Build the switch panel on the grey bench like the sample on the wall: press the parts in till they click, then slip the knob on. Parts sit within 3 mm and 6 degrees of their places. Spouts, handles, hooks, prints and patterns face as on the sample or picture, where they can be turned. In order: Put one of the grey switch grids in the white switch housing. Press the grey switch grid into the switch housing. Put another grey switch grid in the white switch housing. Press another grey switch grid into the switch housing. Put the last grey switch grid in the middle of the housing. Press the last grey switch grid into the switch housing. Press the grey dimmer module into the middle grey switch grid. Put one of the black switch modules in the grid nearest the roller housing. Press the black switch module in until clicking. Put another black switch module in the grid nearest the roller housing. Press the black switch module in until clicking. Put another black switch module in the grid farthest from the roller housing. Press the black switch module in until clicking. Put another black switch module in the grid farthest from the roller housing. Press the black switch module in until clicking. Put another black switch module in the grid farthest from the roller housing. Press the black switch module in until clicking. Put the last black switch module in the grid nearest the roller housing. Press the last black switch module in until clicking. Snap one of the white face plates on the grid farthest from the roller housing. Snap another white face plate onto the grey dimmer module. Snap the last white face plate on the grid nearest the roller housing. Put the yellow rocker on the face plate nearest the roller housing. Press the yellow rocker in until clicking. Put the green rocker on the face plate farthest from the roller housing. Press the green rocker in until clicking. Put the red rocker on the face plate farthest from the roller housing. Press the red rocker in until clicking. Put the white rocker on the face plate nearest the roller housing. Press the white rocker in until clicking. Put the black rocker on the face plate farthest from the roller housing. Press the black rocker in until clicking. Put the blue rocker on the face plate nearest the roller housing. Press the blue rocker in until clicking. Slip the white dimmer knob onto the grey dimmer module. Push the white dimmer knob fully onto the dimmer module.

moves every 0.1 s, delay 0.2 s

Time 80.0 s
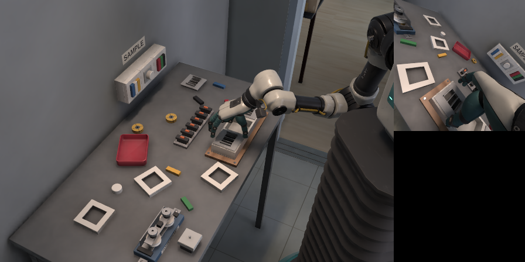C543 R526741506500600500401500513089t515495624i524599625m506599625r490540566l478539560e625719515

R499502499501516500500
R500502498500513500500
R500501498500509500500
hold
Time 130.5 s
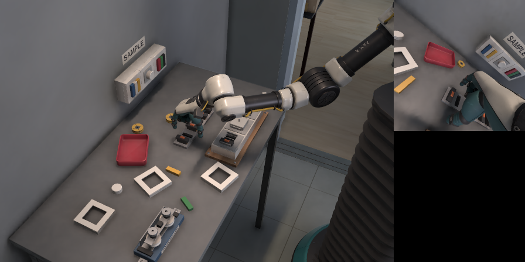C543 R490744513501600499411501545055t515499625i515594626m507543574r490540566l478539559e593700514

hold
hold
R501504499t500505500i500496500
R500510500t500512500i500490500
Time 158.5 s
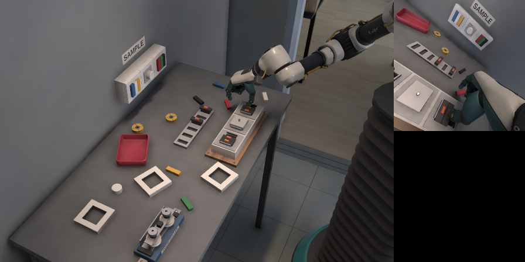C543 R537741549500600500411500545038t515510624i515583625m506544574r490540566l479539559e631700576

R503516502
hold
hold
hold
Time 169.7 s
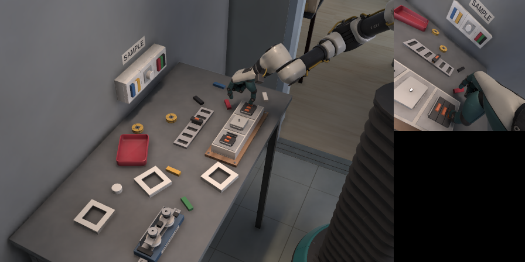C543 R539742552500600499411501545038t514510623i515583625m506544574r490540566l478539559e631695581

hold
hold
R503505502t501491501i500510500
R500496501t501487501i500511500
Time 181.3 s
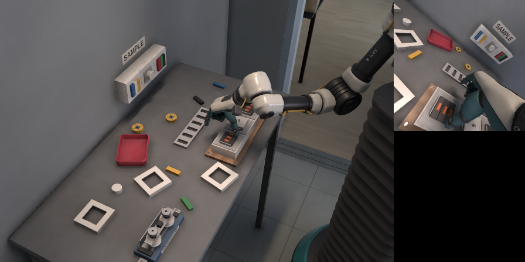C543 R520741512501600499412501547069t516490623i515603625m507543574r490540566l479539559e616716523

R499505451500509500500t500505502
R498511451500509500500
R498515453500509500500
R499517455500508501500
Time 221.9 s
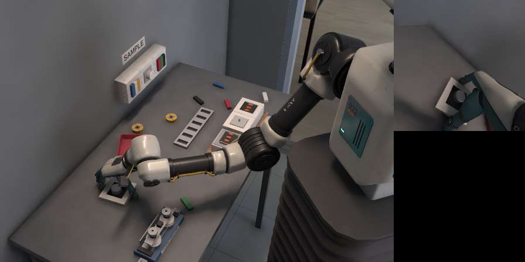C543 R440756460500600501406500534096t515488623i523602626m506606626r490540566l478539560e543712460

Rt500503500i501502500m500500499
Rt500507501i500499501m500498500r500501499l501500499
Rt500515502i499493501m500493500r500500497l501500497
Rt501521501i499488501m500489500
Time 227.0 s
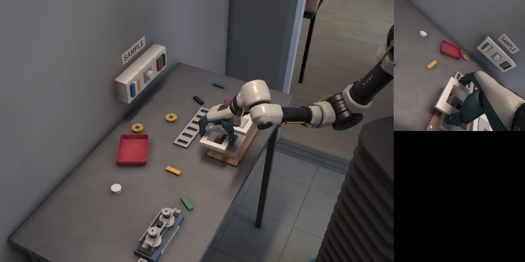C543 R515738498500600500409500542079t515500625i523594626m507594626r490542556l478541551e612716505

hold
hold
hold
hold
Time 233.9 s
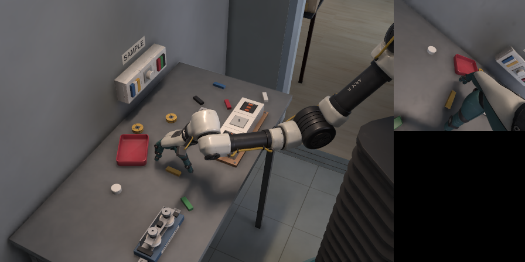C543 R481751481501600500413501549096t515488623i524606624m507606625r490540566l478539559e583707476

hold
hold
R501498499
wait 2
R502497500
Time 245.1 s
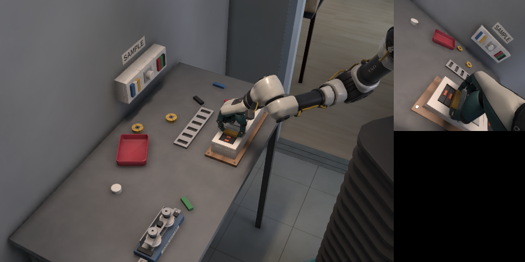C543 R527742510500600500410500544032t515513624i515575625m506545562r490543556l478542551e624708527

R497485500t500495500i500510500m500499506r500496504l501497503
R488487504t500499500i500506500m500500507r500499505l501497505
R480493509m500500506r500499503l501499506
R479501509m500500505r500501504
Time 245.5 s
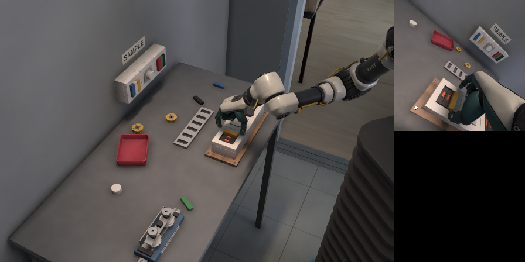C543 R526738510500600500411500545042t515507624i515585626m506544567r490541559l478540553e623707528

R484505507m500499504
R493509503r500500503l500500502
R499510501
R503512501m500500501r500500502
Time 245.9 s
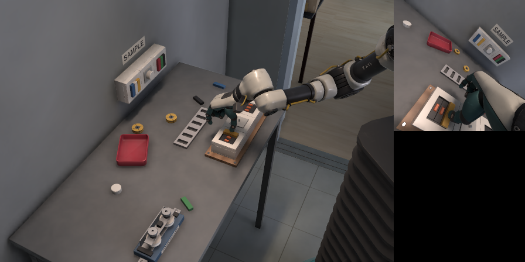C543 R519739514500600500411500545041t515508624i515586626m506544573r490542563l479540558e617706529

R504516501r500499501
Rr500499501
R503516502r500499501
hold
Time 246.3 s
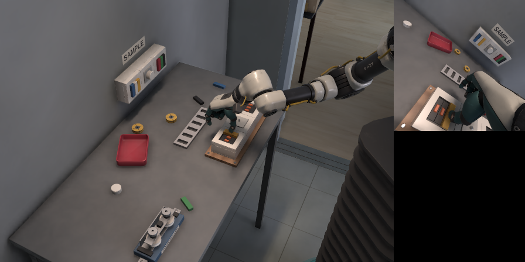C543 R519740514500600499410500544040t515509624i515586626m506543574r490541565l478539559e617706528

hold
Rt499501502
R504510500t499488501i500511500
R504501500t499486501
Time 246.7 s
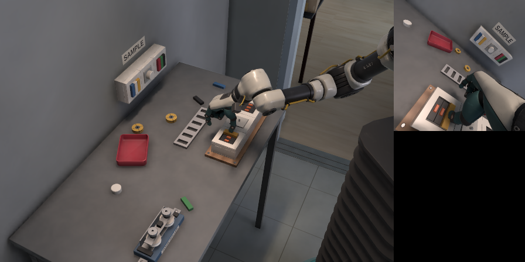C543 R519740514501600499410502544042t515508623i515586626m506543574r490540566l478539559e616705529

R501494494502502502500t499483499
R496488483502504502500t499486498
R491486471501506502500t500497499
R487490462501508501500t500503500
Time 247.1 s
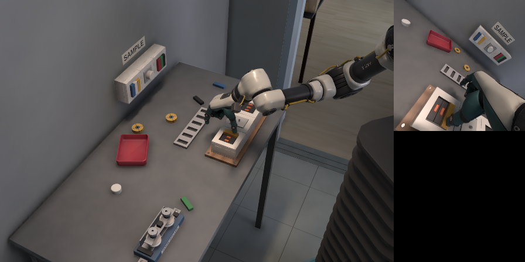C543 R519739514501600500411501546061t515494624i515596626m506543574r490540566l478539559e616706528

R484497458501510501500t500505501
R483501456500510500500t500504500
R483504457500510500500
R484505458500510500500
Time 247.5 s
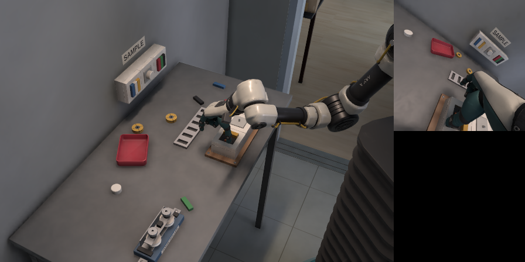C543 R513736498500600500418500557059t515496624i515596626m506543574r490540566l478539559e608716503

R484506458500510501500
R485507458500509501500
R485508458501509500500
R485509458501510500500
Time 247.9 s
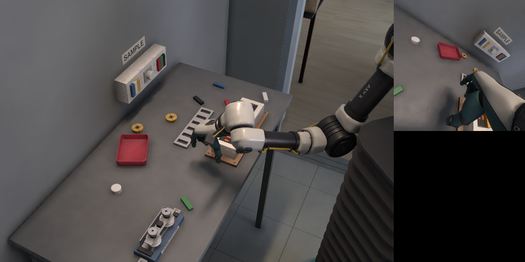C543 R505740479500600500428500569057t515497624i515596626m506543574r490540566l478539559e599716473

R484510458500510500500
R485511459499510501500
R486512461500509501500
R487514463500508500500
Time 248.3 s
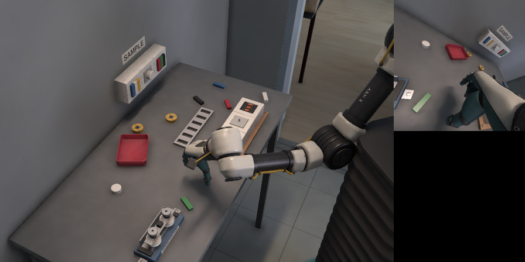C543 R499744464500600501437500577057t515497624i515596626m506543574r490540566l478539559e594711461

R490514470500507500500
R494512481500505500500
R498508490
R500503497
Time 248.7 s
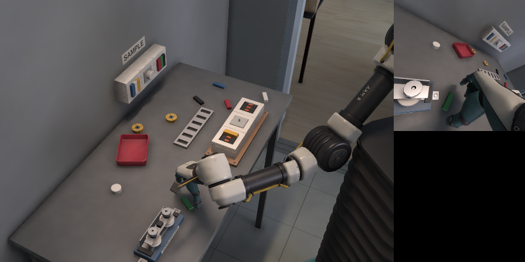C543 R493750450500600501446500584057t515497624i515596626m506543574r490540566l478539559e586702451

R501500499
hold
hold
hold
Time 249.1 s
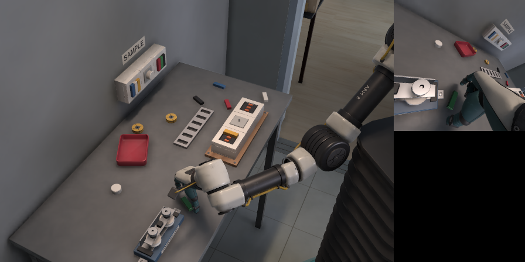C543 R493752449500600501447500585057t515497624i515596626m506543574r490540566l478539559e584700450

hold
R502497500
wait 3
R501504499t500513500i500489500
R501510500
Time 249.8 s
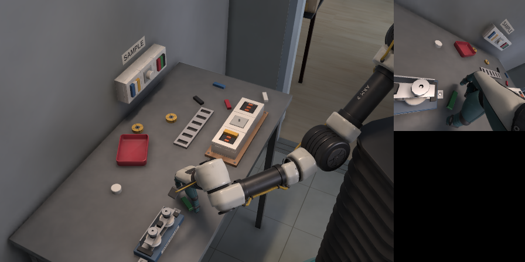C543 R493752449500600500447500584057t515497624i515596626m506543574r490540566l478539559e584700450

R501512500t500512500i500490499
R501510500t500511500i500490500
R501505500t500511500i500488500
Rt500510500i500488500
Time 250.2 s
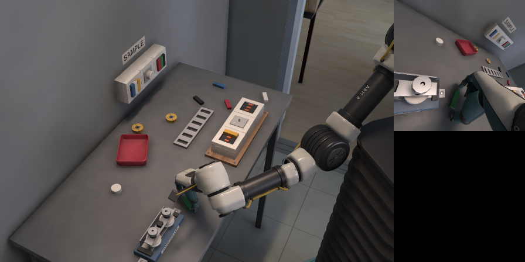C543 R493755449501600501446500584040t515510624i515585625m506543574r490540566l478539559e584700450

Rt501498500i501499500
Rt500502499i501496499m500500499r500500499
Rt501507499i502491499m500500497r500500497l501500497
Ri501491499
Rt500510499i501489499m500500497r500500497
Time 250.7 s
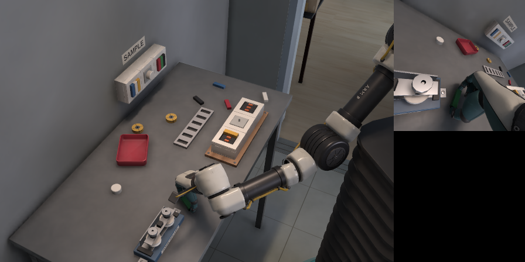C543 R493757449500600501447500585030t515516624i515578625m506543574r490540566l478539559e584700450

Rt500511499m500500497r500500497l501500498
Rm500500497r500500497l500500498
R503495501m500500497r500500497l500500498
R505486505499499500500m500500497r500500497l500500498
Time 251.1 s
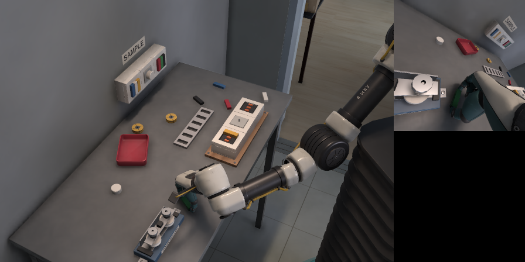C543 R493757449500600501447499585028t515517624i515577625m507544570r490540561l479539555e583700450

R509477514500496501500
R516473525500493500500i501489498m500500497r500501498l500501498
R521473533500491500500
R522474537500490500500
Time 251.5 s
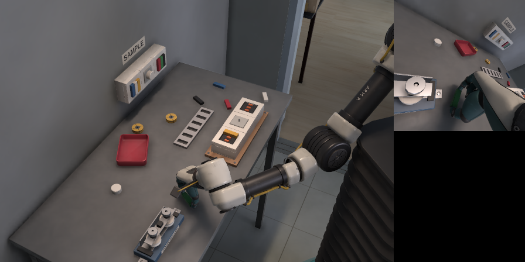C543 R495751453500600500444500583028t515517624i515577625m507544566r491540558l479540553e589706453

R522477538500490500500m500501498r499501499l500501499
R521479537500490500500
R522481538501490500500
R523482538501490500500r500502499
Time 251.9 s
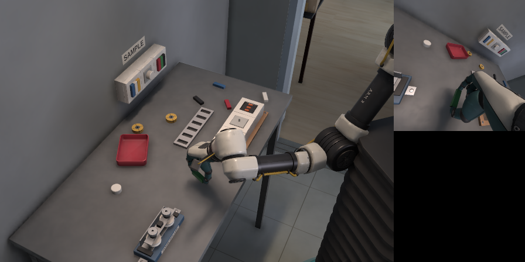C543 R504741468500600499432500574028t515517624i515576625m507544563r490541557l478541552e599714465

R523485539500490500500
R522488537500490500500
R518493530500492500500
R513499521501494499500
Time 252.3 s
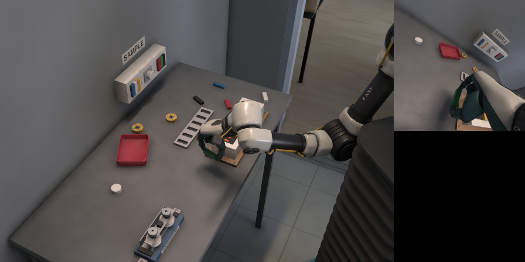C543 R512736483499600500424500564029t515517624i515576625m507545563r490543556l478541551e605718477

R507502511
R503501503500499500500
hold
hold
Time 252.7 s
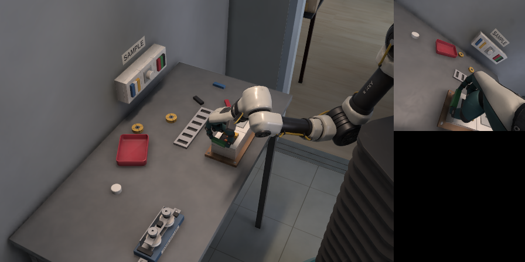C543 R518735492500600500418500557029t515517624i515576625m507545563r490543556l478541551e610719492

R500499499
hold
hold
B498499500
B494494500
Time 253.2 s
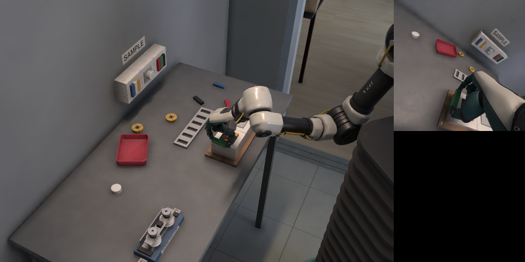C543 R518735492500600500418500557029t515517624i515576625m507545563r490543556l478541551e610719492

B488488500
B482483501
B477478501
B473474501
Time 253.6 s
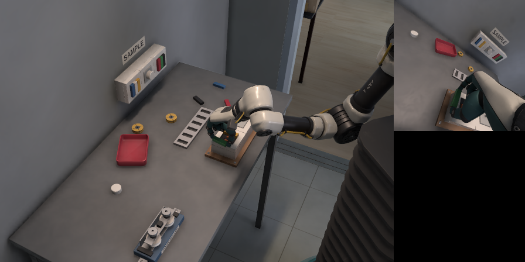C543 R519736495500600500418500557029t515517624i515576625m507545563r490543556l478541551e612719496

B470471501
B470471501
B470471501
B471472501
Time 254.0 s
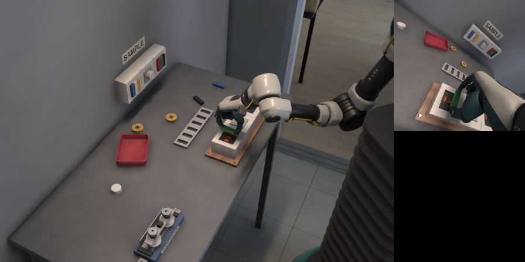C543 R527736509500600500418500557029t515517624i515576625m507545563r490543556l478541551e619719510

B474475501
B479480501
B485485501
B491491500
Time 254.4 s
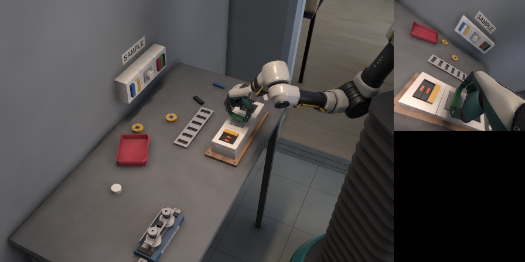C543 R535735524500600500418500557029t515517624i515576625m507545563r490543556l478541551e627719524

B496496500
hold
hold
hold
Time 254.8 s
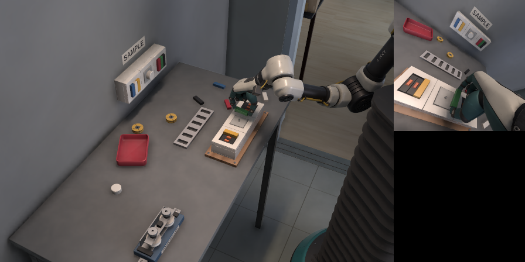C543 R538735530500600500418500557029t515517624i515576625m507545563r490543556l478541551e630719529

hold
hold
hold
hold
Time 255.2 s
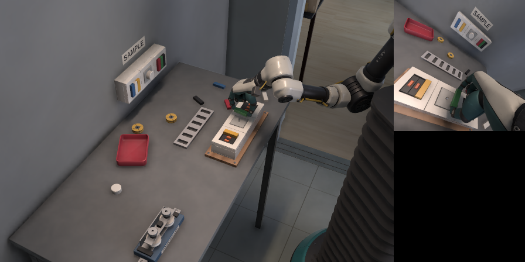C543 R537735529500600500417500556029t515517624i515576625m507545563r490543556l478541551e630719530

hold
R505497507500498500500
R510496517500496500500
R515498527500493500500
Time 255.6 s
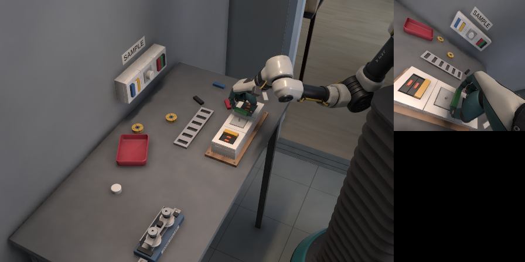C543 R537735530500600500417500556029t515517624i515576625m507545563r490543556l478541551e630719530

R518502531500491500500
R516505526500492500500
R511506516500495500500
R505503506
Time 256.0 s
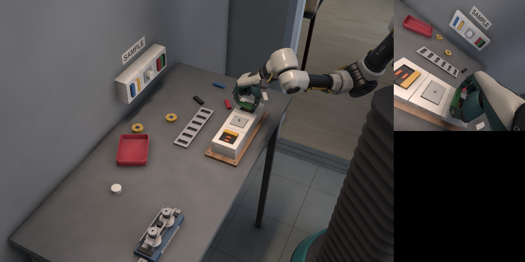C543 R543736541500600500412500548029t515517624i515576625m507545563r490543556l478541551e639713556

hold
R499499498t502510498i501490499
hold
hold
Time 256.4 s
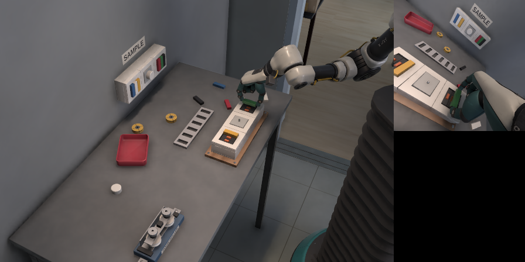C543 R545737544500600500411500545029t515517624i515576625m507545563r490543556l478541551e641711560

hold
hold
R500499499t500511499
hold
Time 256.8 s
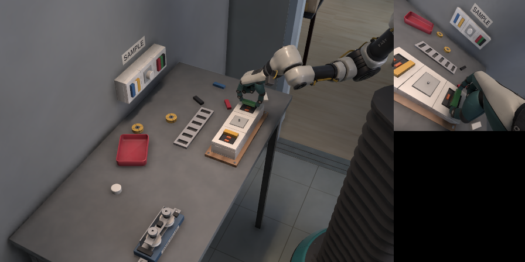C543 R545738544500600500411500545029t516517624i515576625m507545563r490543556l478541551e641711560

hold
R500499499
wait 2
R500503500
R500507500500499500500
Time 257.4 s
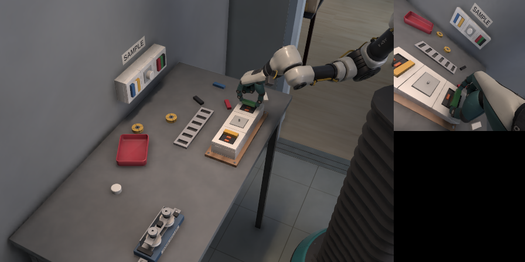C543 R545738544500600500411500545028t516517624i515576625m507545563r490543556l478541551e641711560

R501509499
R501508499
R500505499
Rt499510498
